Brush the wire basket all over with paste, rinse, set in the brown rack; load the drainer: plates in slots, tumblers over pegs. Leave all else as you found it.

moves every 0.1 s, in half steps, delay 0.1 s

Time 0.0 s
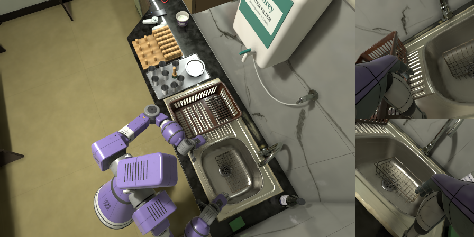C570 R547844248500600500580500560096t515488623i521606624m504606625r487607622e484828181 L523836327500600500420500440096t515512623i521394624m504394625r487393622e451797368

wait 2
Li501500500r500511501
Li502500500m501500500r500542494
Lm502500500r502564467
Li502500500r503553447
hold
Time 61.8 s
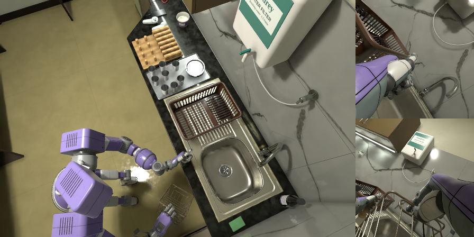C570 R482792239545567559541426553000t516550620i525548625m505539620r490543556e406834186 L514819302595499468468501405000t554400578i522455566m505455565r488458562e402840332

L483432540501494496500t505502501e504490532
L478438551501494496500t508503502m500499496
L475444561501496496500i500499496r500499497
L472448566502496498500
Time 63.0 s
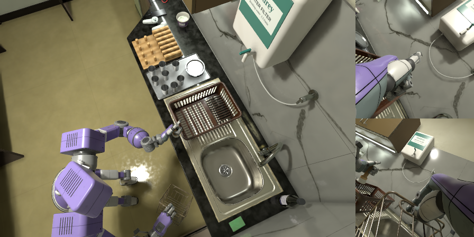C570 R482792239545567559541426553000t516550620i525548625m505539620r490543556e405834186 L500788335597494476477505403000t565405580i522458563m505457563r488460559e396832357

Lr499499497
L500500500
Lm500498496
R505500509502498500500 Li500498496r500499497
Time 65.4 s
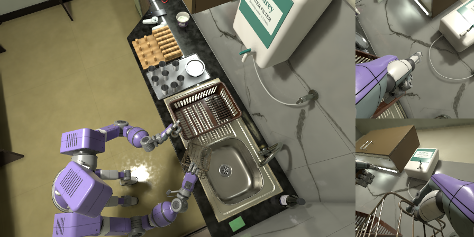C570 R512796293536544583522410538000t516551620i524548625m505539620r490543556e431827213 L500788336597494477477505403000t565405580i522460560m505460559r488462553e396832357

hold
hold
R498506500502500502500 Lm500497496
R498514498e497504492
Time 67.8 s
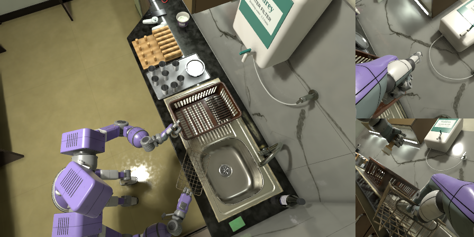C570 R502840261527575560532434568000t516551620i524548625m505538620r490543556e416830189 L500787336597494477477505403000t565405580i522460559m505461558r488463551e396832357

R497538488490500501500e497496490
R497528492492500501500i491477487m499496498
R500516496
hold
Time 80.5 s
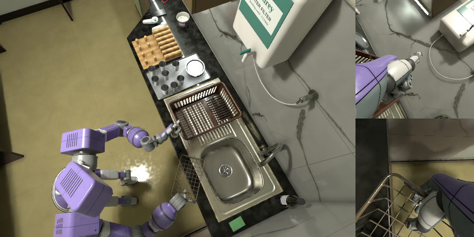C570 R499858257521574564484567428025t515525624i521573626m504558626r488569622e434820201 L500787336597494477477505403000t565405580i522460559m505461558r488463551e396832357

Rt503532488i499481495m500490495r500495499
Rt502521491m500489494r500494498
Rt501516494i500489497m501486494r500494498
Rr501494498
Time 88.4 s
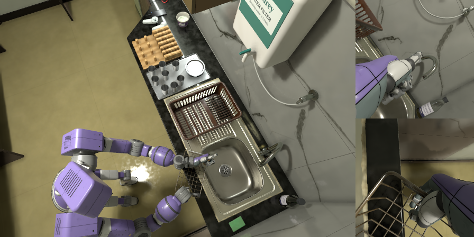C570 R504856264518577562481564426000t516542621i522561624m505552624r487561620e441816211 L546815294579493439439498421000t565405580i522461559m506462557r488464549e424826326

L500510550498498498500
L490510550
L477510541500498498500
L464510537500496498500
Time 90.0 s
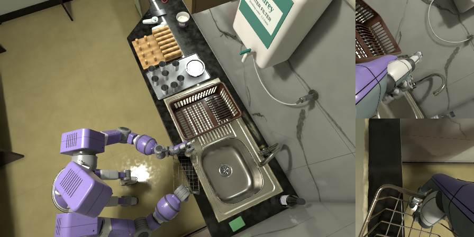C570 R503857265518578560484562424000t507542620i521560624m502554625r488565621e441816211 L516814312584491447446496416000t565405580i523461558m506463556r488464550e398836347

L497514510504498501500
R503498492
Rt511514495m500484491r501491496
L495514509
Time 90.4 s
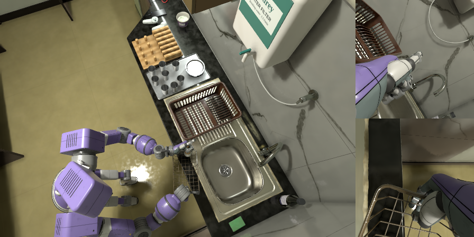C570 R503857265518578560483563424000t510543620i523560624m505555626r488566621e441816211 L516814312585491448447496415000t565405580i523461558m506463556r489464550e398836347

Rt512514495m501481489 L482516502
Rt513515495m502485492 L471516493502498502500
L472514481
L478512470
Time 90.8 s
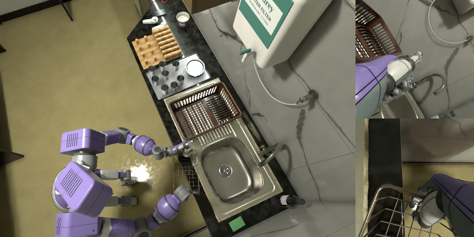C570 R503857265518578560484563424000t509543621i522560624m503554625r488565621e441816211 L513815310585491448448495415000t565405580i523461558m506463556r488464549e395838346

L485504458
Ri498486494m503483490 L485500447
L485500445502500500500
R500498500502502502500 L485502447
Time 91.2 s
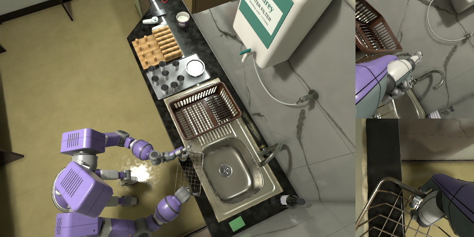C570 R504857264518576562481565426000t514543621i521561624m503553625r488564620e440817210 L509816301585492448448496415000t565405580i522461558m506463555r488464548e395841340

L485502445
L485502445
L485500445e502506468
L485502445e509500479
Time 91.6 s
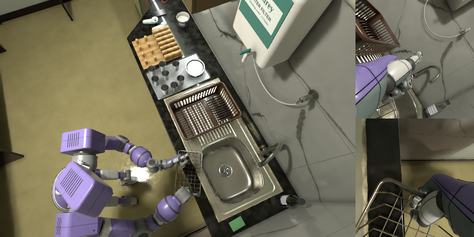C570 R504856264518576562481565426000t514543621i521561624m505553625r489565620e440817210 L506816289585492448448497415000t565405580i522461558m505463555r488464549e395842332

L485502447e517496488
L485502447e519496488
L486502449e514500480
L487502459
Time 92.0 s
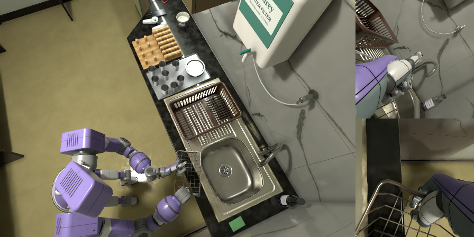C570 R504857264518576562482565426000t513543621i521560624m505553625r489565620e440817210 L503816278585492448448498415000t565405580i522461558m505463555r488463549e398842329

L495502495
Rt510515494m501484491r500492497 L505500528
Rm501482490 L510500549
L511502557
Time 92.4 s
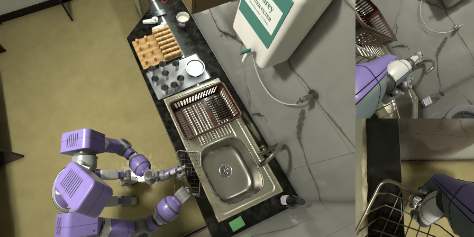C570 R503856264518576563482565426000t513543621i521561624m503553625r488565620e440817210 L504816278585491448447497415000t565405580i522461558m505463556r488464550e398842330

L512502561
L511502559
L512500561
L512500561
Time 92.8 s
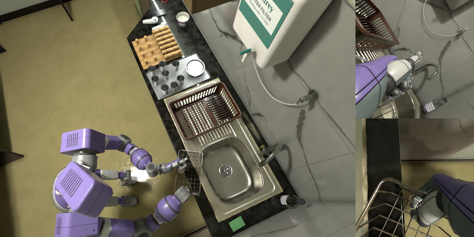C570 R504857264518576562481565426000t514543621i521561624m503553625r488564620e440817210 L506816290585491448448497415000t565405580i522461558m505463556r488464549e397840338

R502500498 L514500561
L513500559
L514498561
L513498557
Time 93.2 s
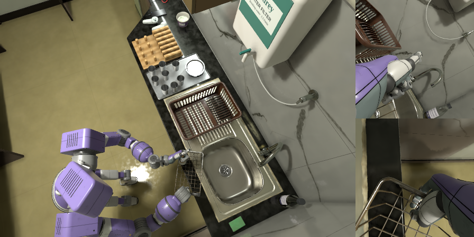C570 R504857264518576562481565426000t514544621i521561624m503552625r488564620e440817210 L509816302585492448448497415000t565405580i522461558m505463555r488464549e397837346

L512500551
L515500540
L522500532
L533500526502502500500
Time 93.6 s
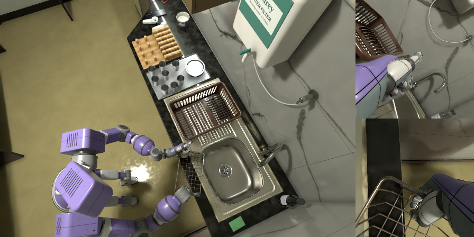C570 R504857265518576562481565426000t515544621i520561624m503552624r488564620e440817211 L513816311585491448447496415000t565405580i522461558m506463555r488464549e398835351

Rt506513495r501493497 L542500513
L547500502504504501500
R501502490 L546500494506506501500
Rt502512495 L542502495
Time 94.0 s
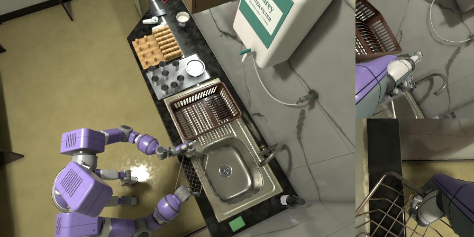C570 R504856265519577562481564426000t519544621i520561624m504551624r488562620e441816211 L522815311584491447446494416000t565405580i522460559m506463556r489465548e405833348

L526502499
Rt500512495
hold
Rt498511496m502485490
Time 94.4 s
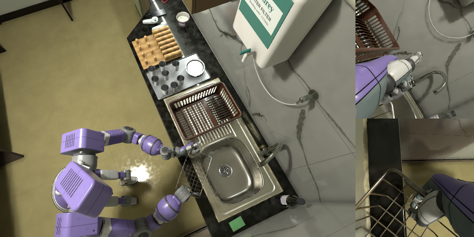C570 R504856265519576562481565426000t520544621i520561624m504551624r488562620e441816211 L526815310584491446445495416000t565405580i522460559m506463555r489465548e407832347

L502500504
L503500494
L504502483
R497502494502496500500t497511495 L505502475
R496500497499492494500 L505502471502502500500
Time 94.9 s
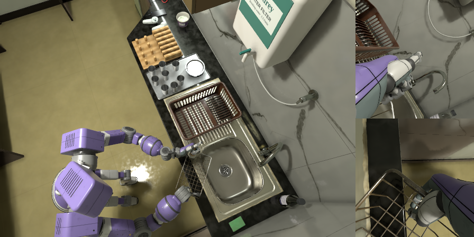C570 R504856264519576562481565426000t519544621i520561624m504551624r488562620e440817210 L526816308584492446446496416000t565405580i522461558m506463555r488464548e408833344

R496498499497488488500e498498484 L501508474501500506500
R498496500496486486500 L498518482499496512500
R500500500499490490500t496511496 L498534484499492522500
R498506500500494496500 L498548484500490530500
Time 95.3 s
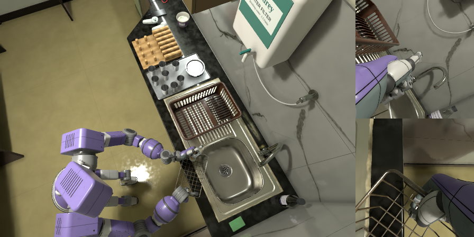C570 R504856264520576562492564424000t519544620i520561624m504550624r488562619e439817207 L527819303585497447447492415000t565405580i522461558m505463555r488464548e410833342

R500504500 L497554490500490532500
L497558494502492530500
R500500500 L498554498501494522500
L500544500501496512500e501500496
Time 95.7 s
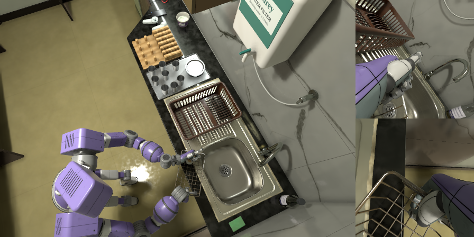C570 R504857264520576562494564423000t518544621i520561624m504551624r488563620e439817207 L526831301587516453456482412000t565405580i522461558m505463555r488464548e411833339

L500530500
L500516502
hold
Rt496511495
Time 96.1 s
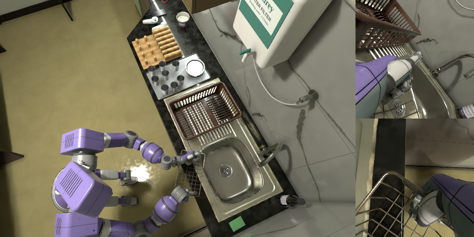C570 R504857264520576561494563423000t518544620i520561624m503551624r488563620e439817207 L526836301587519454457482411000t565405580i522461558m506463555r488464548e411832339

hold
hold
L488510503496500499500
L478510503494500497500
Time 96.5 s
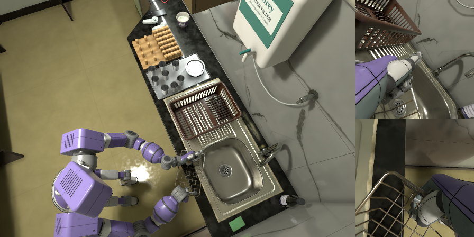C570 R504857264520576561494563423000t518544620i520561624m504551624r488563620e439817207 L526836301586520454458481411000t565405580i522461558m506463555r488464548e411832339

L476510489493500495500
L480510470493502495500
L482508456492506497500
L488506455492506497500
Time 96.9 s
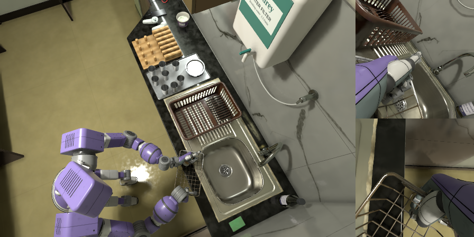C570 R504857263520576561494563423000t517544620i520561624m503551624r488563620e439817207 L522836298586518452456479413000t565405580i522461558m506463555r488464548e409834338

L495510478
L501510512498496496500
Rt496512496r501494498 L507506539502494498500
L508506547504494498500
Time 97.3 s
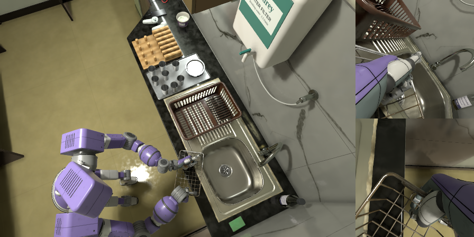C570 R503857264520576562494564423000t517544620i520561624m503551624r488563620e439817207 L521836295586517451455478413000t565405580i522460559m506463555r489465547e409835338

L504506530
L498508498500502496500
L492506469496506497500
L488506451494508497500
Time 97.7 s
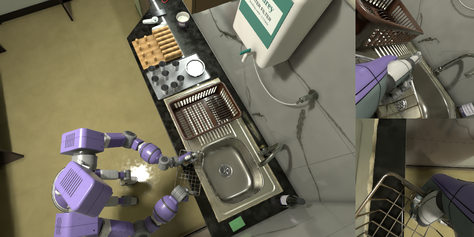C570 R504857264520576561494563423000t516545621i520561624m503551624r488564620e439817207 L522836299586518453457478412000t565405580i522460559m506463555r488464547e408834338

L487506443491506495500
L489506445489506495500
L489504445489506495500e499508476
L487506443489506495500
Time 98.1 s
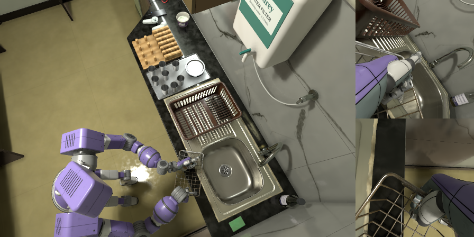C570 R504857264520576562494564423000t516545621i520561624m503552624r488564620e439817207 L520836288583515447451475416000t565405580i522460559m505463555r488464547e408836334

L489502445491506495500
L489504445489506495500
L499502460
L508504469494502497500
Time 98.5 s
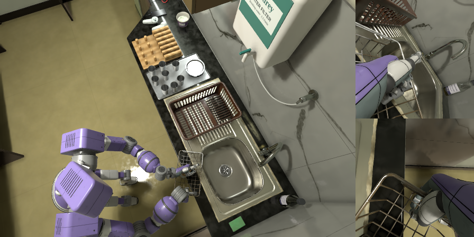C570 R504857263520576562494564423000t516545621i520561624m503552624r488564620e439818207 L518835277581511443447473420000t565405580i522460559m505462555r488464547e409837329

L528504480
L543502489
L540502499
L529504510498498498500
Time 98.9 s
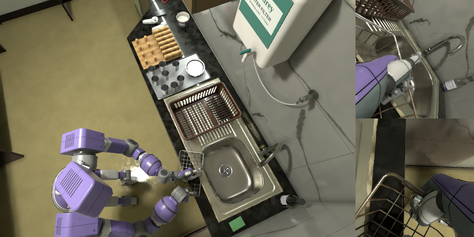C570 R504857264520576562494564423000t516545621i520561624m503552624r488564620e439817207 L524835273581511442447472420000t565405580i522460559m506463554r488464547e414834324

L520504530502494498500
L514504547504492498500
L513506559506492499500
L512508561508494499500
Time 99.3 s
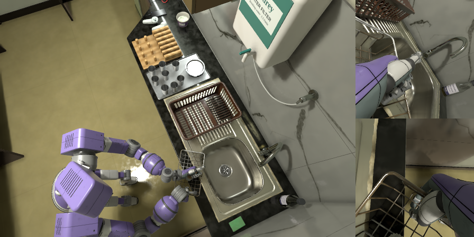C570 R504857264520576562494564423000t517545621i520561624m503552624r488564620e439817207 L528835279583513446450472418000t565405580i522460559m506463555r489464547e415833327

Rt495511495i501485494r501494498 L511504557508494497500
L512508561508494499500
L511506557506496497500
L511508559508494497500
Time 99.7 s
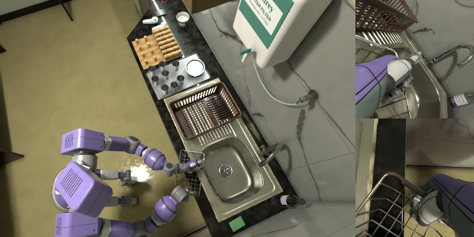C570 R504857264520576561494564423000t516545621i522561624m503552624r488564620e439817207 L530836290585516450455475414000t565405580i522460559m506463554r489465547e415832331

L508508547508496497500
L506508535
L499508504502502498500e497500508
L492506471498504496500e497504492
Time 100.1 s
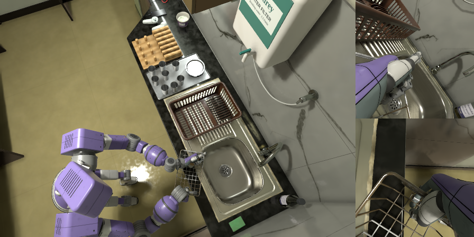C570 R504857264520576561494563423000t516545621i522561624m503552624r488564620e439817207 L532836299587518454458478412000t565405580i522460559m506463554r489464547e416831334

L490504455495506495500
L490506455493506495500
R502500502502500500500 L495508474
L499504490
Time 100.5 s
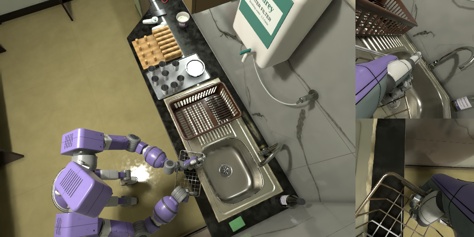C570 R504857263520576561494564423000t516545620i522561624m503552624r488564620e439817207 L530836291585517450454477414000t565405580i522460559m505462554r488464547e416832332

hold
hold
L500492500
R500498502 L504474501
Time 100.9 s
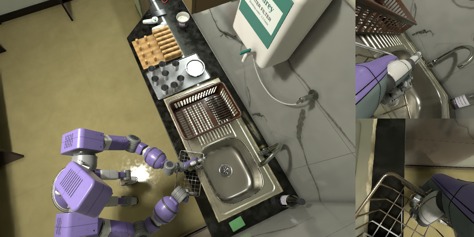C570 R504857264520576562494564423000t516545620i522561624m503552624r488564620e439817207 L530836290585517450454477414000t565405580i522460559m505462554r488464547e416832332

R500490500 L515442504497500494500
R500480498 L519422506501502492500
R506464497501500492500 L514420502503502492500
R512454499498500484500 L505426493503502492500
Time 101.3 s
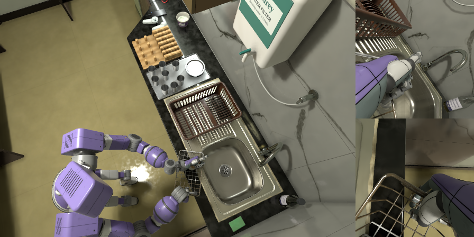C570 R504854264521576562494564423000t515545620i522561624m503552624r488564620e440816206 L533823291585513449452479415000t565405580i522460559m505462554r488464548e420828333

R520456496497500474500 L498432486503502494500
R524466497498498466500 L496436482503502494500
R526474497498492464500 L496436480505502493500e520482500
R526480499498488464500 L493440479505502493500e520480500
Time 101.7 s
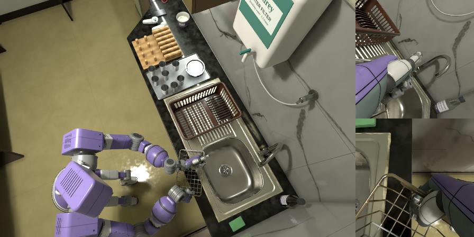C570 R509845263535572560509561422000t515545620i522561624m503552624r488564620e439816203 L533809288585510448450484415000t565405580i522460559m505462554r488464548e424825333

R524484499500486466500 L493438477505502491500
R522484501500484466500e488502469 L493440475507504491500
R522486501500484464500e486502471 L495442472507504491500
R523486503502484464500e485506474 L494442470505504489500
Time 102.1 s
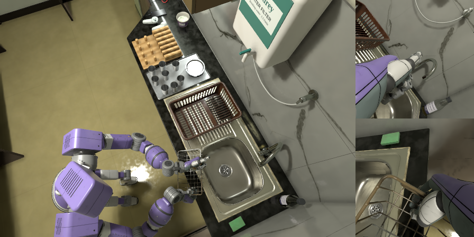C570 R515841263546562563533554423000t514545620i522561624m503552624r488564620e436816197 L531796283584508447447491415000t565405580i522460559m505462554r488464548e428821331

R523488503504484465500t499511496r500494498 L494444466505504489500
R523488505504484465500 L493450463505504491500
R523488507506484465500 L494452454503504492500
R521490507506484465500 L496464450503504492500
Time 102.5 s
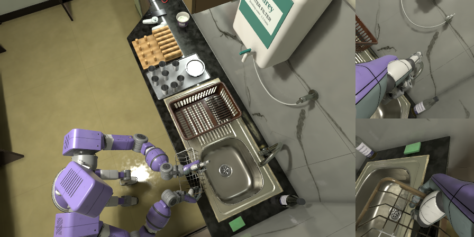C570 R520838265553548570555543429000t513544621i522560624m503552624r487564620e433819193 L530783275583503444444498417000t565405580i522460559m505462554r488464548e432817327

R521494507508486465500t501512495 L501474443501504490500
R521494509510486465500e483512494 L505482439501506490500
R522494511510484467500 L510492436499506490500
R520494512510484467500 L515498440497506490500e516480468
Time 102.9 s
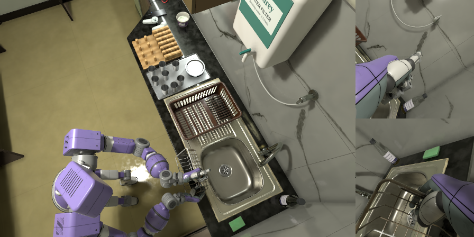C570 R525836267555530578573529438000t512544620i522560624m503552624r487564620e429821192 L530778263581498441441503419000t565405580i522460559m505462554r488464548e434815318

R518498514512484466500 L514502452497504494500e520472485
R518498516512484466500t503512496i498486494m502483490e473542540 L510500471500502496500e518472496
R516502518512484468500e469548560 L506500485e510484499
R516510516514486468500e471548574
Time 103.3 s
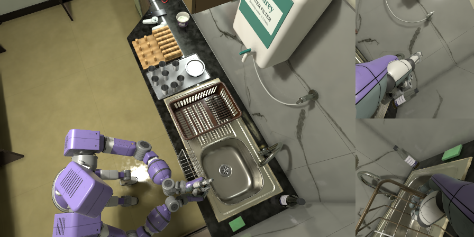C570 R529835270550511586585513449000t512544620i522560624m504552624r487564620e424829200 L533778253579493440440504420000t565405580i522460559m505462554r488464548e437810316

R512510513513488474500 L500500500500502500500
R507512511510492483500
R503504506505496491500
hold
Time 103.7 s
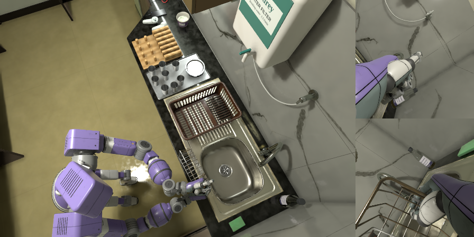C570 R532836273543497590590502457000t514545621i521561624m504552624r487564620e421835211 L533778253579493439439504421000t565405580i522460559m505462554r488464548e437810316

R500498500
hold
hold
R500510500504502503500
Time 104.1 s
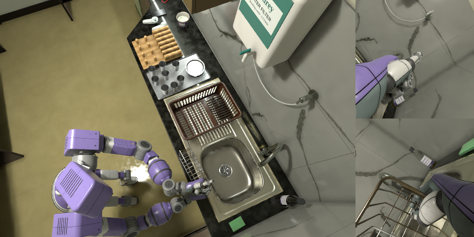C570 R531836273543497590590501457000t514545621i521561624m504552624r487564620e421835211 L533778253579493439439504421000t565405580i522460559m505462554r488464548e437810316

R500522500511504509500 L500504500
R500526500509504509500 L498520500
R500520500505502505500 L498542498
R500512500502502504500 L498562498
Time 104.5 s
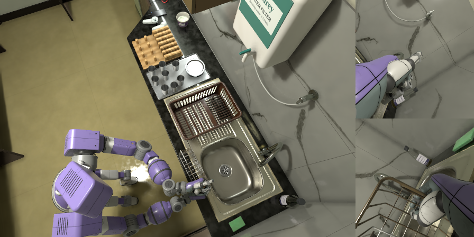C570 R532840273545494589589508456000t513545620i521561624m504552624r487564620e420836215 L533781253579493439439504421000t565405580i522460559m505462554r488464548e436812316

L496572499
Rt503511496i499485494r501494498 L496562499
L498546498500498500500
L498526498e496504500
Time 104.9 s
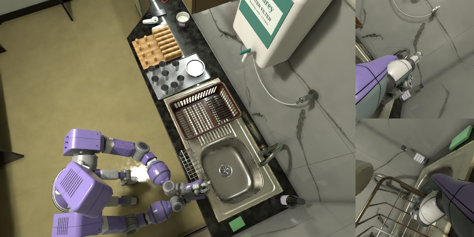C570 R532841273546494589589509455000t514545620i521561624m504552624r487564620e420836215 L532794253579493439439504421000t565405580i522460559m505462554r488464548e432818315

L498514498
L500512502
hold
hold
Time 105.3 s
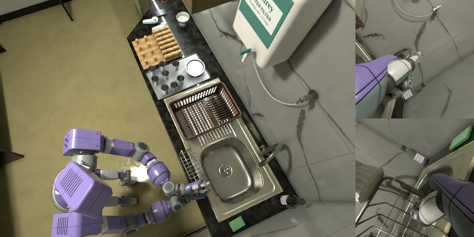C570 R531841273546494589589509455000t514545620i521561624m504552624r487564620e419836215 L532796252579494439439505421000t565405580i522460559m505462554r488464548e432817316

L496512517
L488512534
L482512549
L478512553
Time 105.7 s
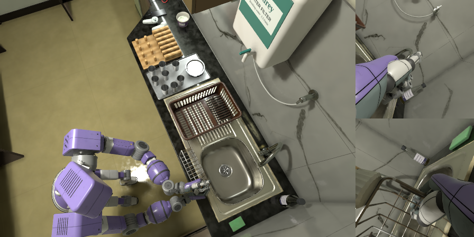C570 R531841273546494589589509455000t514545620i521561624m504552624r487564620e419836215 L530796256579494439439505421000t565405580i522460559m506462554r488464548e431819321

L479512555
L477512557
L477512557
L477512557e475510556
